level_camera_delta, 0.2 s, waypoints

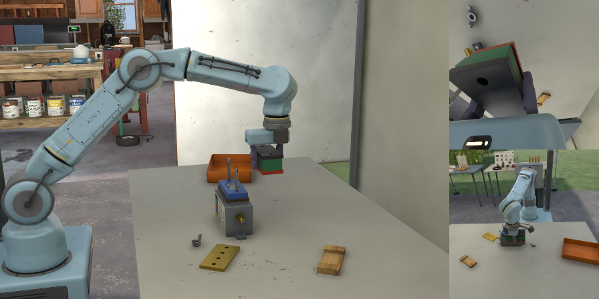R 126 353 1218, 1 100 2, 98 -1 21, 53. Camera 1292, 0 25 97, 100 2 0

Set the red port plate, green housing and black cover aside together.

R509531508500500501491
